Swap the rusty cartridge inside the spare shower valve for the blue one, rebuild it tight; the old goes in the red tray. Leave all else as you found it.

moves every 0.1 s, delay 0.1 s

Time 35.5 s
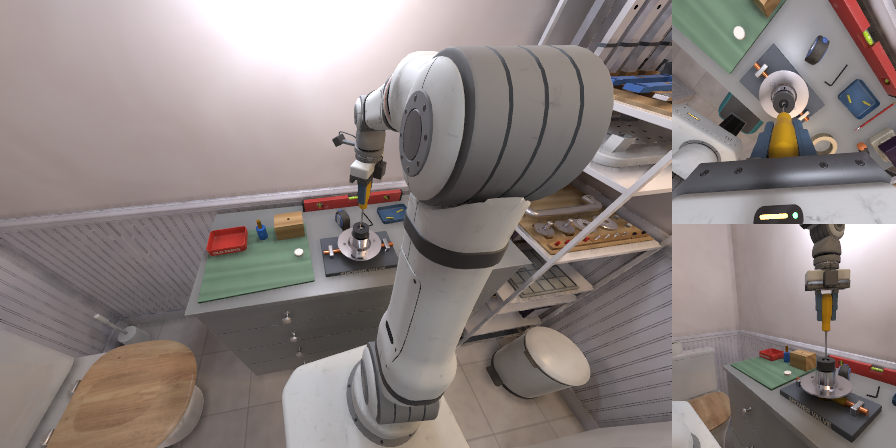C544 R522598383500600500558500581027e526513293

R500499500500560500500
R500500500500561500500
R501500500500561500500
R501500500500560500500
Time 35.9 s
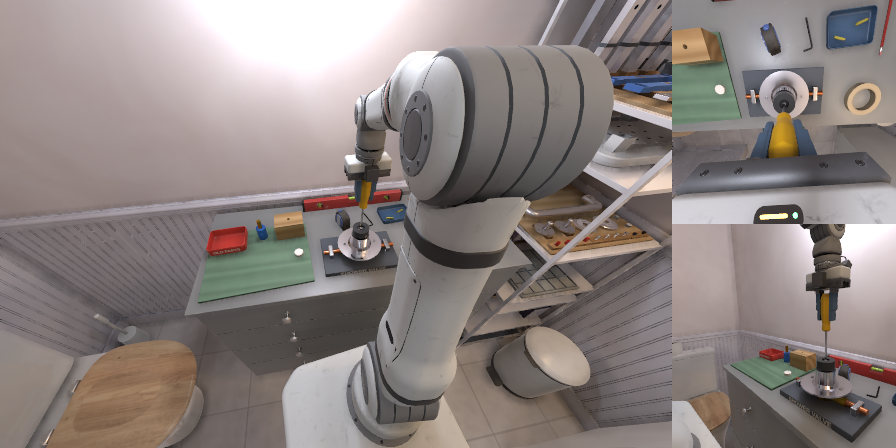C544 R522598383500600500600500508027e526513293

R500499500500560500500
R500500499500560500500
R500500499501560500500
R500500500501561500500
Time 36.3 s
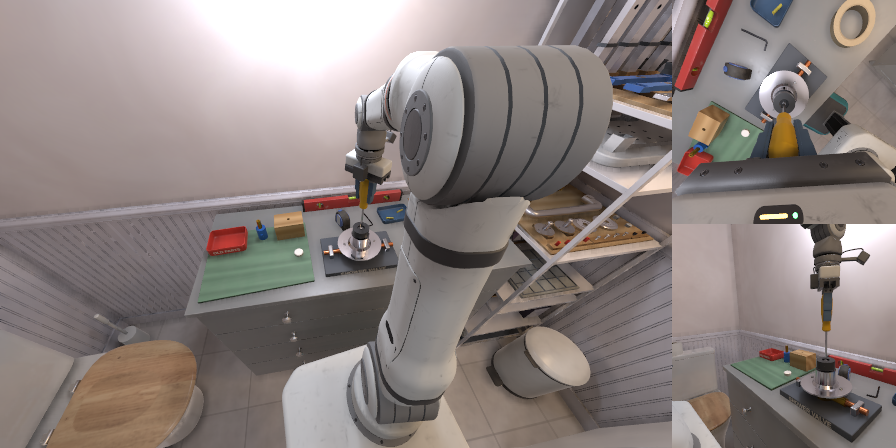C544 R522598383500600500570500429027e526513293

R500499500500561500500
R500500500500556500500
R500502500500536500500
R500504500500510500500
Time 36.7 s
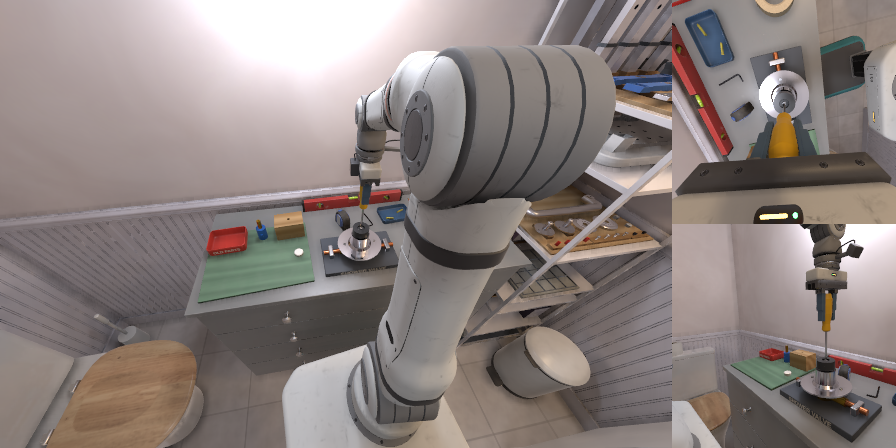C544 R523598383500600500493500400027e526513293

R500503500500479500500
R500502500500454500500
R500502500500441500500
R500502501500439500500
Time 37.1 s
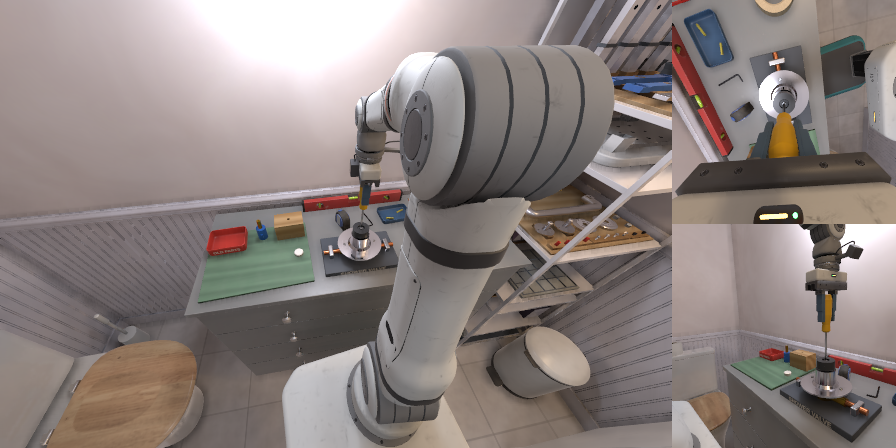C544 R522599383500600500512500401027e526513294

R500502501500439500500
R500502501500438500500
R500502500500438500500
R500502500500438500500
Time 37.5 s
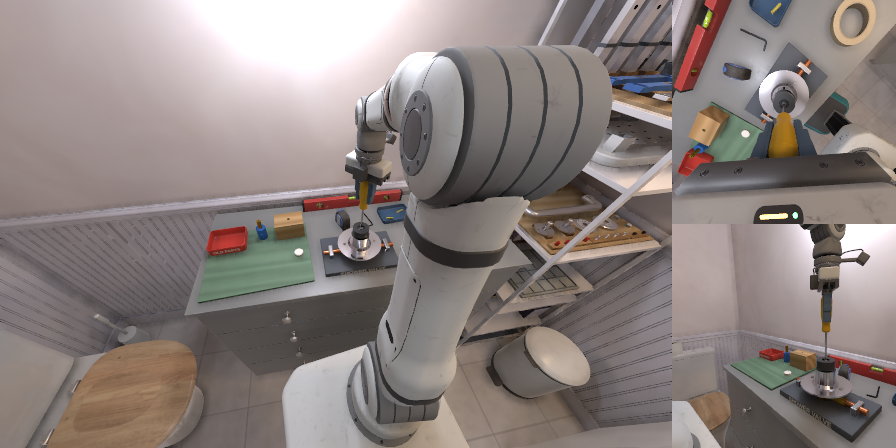C544 R522599383500600500584500445027e526513294

R500502500500439500500
R500502500500439500500
R499502500500438500500
R499502500500438500500
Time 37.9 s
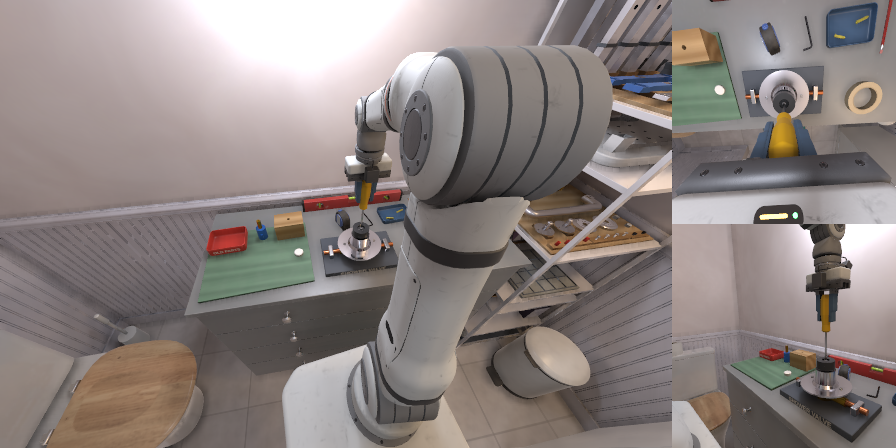C544 R522599383500600500596500528027e526513294

R499502500500438500500
R500502500500438500500
R500502500500438501500
R500502500500439501500
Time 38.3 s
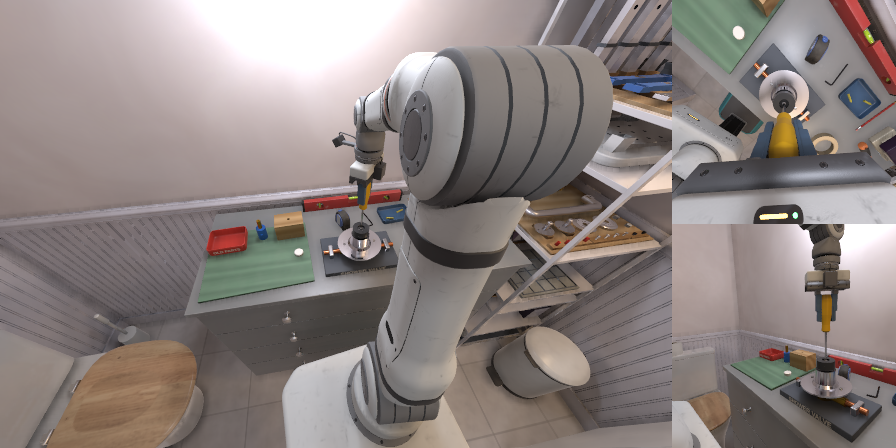C544 R522599383500600500540500592027e526513294

R500502500500439500500
R499502500500438500500
R500502500500438500500
R500502500499438500500
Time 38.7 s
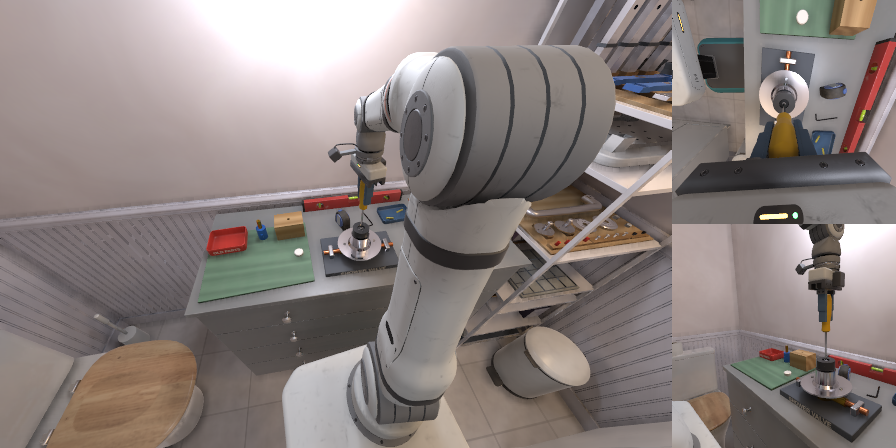C544 R522599383500600500456500590027e526513293

R500502500499439500500
R500502500500443500500
R500502500500462501500
hold
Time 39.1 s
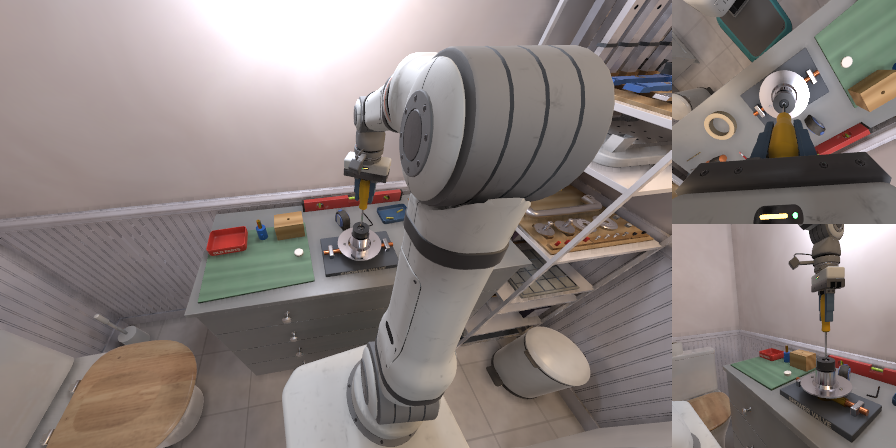C544 R522599383501600500404500526027e526513293

hold
R500503500500499500500
hold
R500502500
